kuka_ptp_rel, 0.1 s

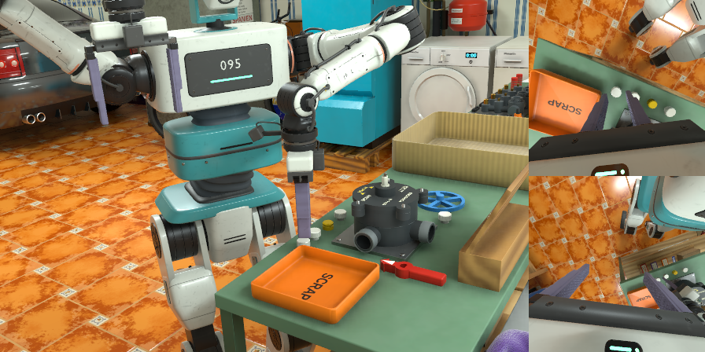R joints -9 131 45 121 -39 91 -128, 290 -235 308, 0 0 -100, 0 100 0, 128. L joints 104 16 -111 102 101 -71 142, 410 32 51, 0 0 -100, -88 48 0, 42. Torso joints 361. Camera 1325 -416 528, -87 35 -34, 40 91 -7

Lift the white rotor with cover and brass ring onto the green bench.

R: PTP_REL {A1 -0.10, A2 0.00, A3 -0.06, A4 0.15, A5 -0.10, A6 -0.19, A7 0.05}
L: PTP_REL {A1 1.39, A2 2.57, A3 1.16, A4 0.86, A5 1.19, A6 -1.89, A7 -4.10}
L: GRIP(36.3)
SET_torso({t1 1.2})
